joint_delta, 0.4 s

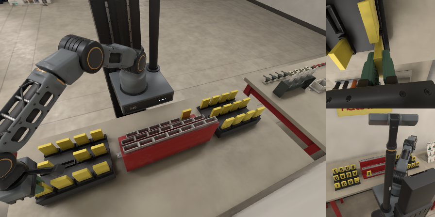R joints 47 51 59 0 70 -135, 465 -436 118, 0 -1 -100, 100 -4 0, 11. Torso joints 473. Base. Camera 730 -173 658, -57 32 -76, 42 91 6

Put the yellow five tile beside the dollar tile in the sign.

R494443481500576506489
